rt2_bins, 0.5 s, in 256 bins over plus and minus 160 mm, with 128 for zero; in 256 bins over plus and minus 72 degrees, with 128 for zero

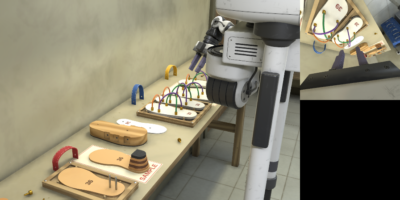R 516 -495 213, 32 50 -81, -83 56 2, 36. Base. Camera 20 924 659, 42 -83 -37, -89 -45 0

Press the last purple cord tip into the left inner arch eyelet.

0 128 128 134 128 128 128 173 128 128 128
